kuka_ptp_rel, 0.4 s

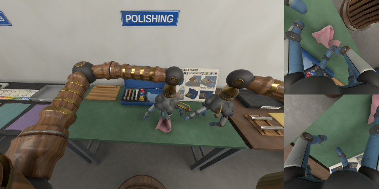R joints 83 98 -85 132 99 -89 41, 477 -392 999, 0 0 -100, 99 14 0, 49, tips 0 -34 179, 146 0 157, 0 34 179, -146 0 158. L joints 12 96 -85 115 97 -92 111, 477 -118 1007, 0 0 -100, -99 -14 0, 0, tips 0 9 180, 116 0 177, 0 -9 178, -116 0 177. Torso joints 245. Base. Camera 120 0 1498, 75 3 -66, 4 -100 0

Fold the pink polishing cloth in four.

R: PTP_REL {A1 0.02, A2 -0.05, A3 -0.08, A4 0.03, A5 -0.09, A6 0.04, A7 0.00}
R: GRIP(49.5)
L: PTP_REL {A1 -0.70, A2 3.63, A3 4.48, A4 -2.82, A5 4.95, A6 -3.06, A7 -1.15}
L: GRIP(0.5)
